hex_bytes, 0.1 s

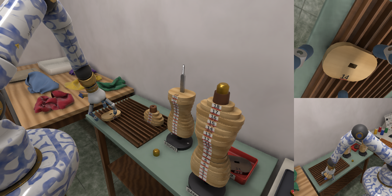R -236 453 771, 21 96 20, 70 -29 65, 96, tips 0 -56 147, 48 28 147, -48 28 147. Base. Camera 1275, -2 44 90, 100 4 0

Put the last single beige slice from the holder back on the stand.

7FE7EA8618008008005578008258007E47EC80081C7F2800800800800
